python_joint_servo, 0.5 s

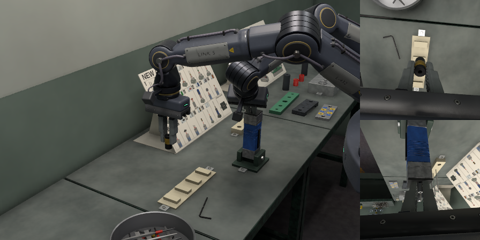R joints -43 77 13 49 -51 110 -33, 460 84 203, 3 -70 -71, 100 5 0, 9. L joints 16 49 10 51 -28 79 -105, 612 370 210, 0 0 -100, 98 -19 0, 18. Torso joints 541. Base. Camera 179 1306 721, 36 -84 -41, -92 -39 -2
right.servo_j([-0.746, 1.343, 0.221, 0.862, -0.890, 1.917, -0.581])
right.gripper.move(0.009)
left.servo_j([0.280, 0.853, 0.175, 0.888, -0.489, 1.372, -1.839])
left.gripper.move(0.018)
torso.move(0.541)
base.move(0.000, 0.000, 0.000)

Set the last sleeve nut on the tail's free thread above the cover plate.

right.servo_j([-0.799, 1.437, -0.082, 0.637, -0.554, 2.004, -0.540])
right.gripper.move(0.000)
left.gripper.move(0.012)
